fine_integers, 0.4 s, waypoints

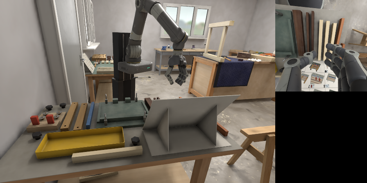R 567 -41 1066, 2 5 -100, 47 88 5, 26, tips 0 -25 176, 30 24 178, 0 24 178, -30 24 178. Base. Camera 1101 -826 1353, -71 60 -37, 64 77 3
56747,-4124,106593,7565,30361,783,2565,0,-2538,17562,3034,2357,17795,0,2356,17795,-3034,2355,17795,0,0,0

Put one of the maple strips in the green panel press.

56758,-4096,96430,7562,30353,785,2554,0,-2529,17569,3034,2368,17789,0,2367,17789,-3034,2366,17789,1,0,0
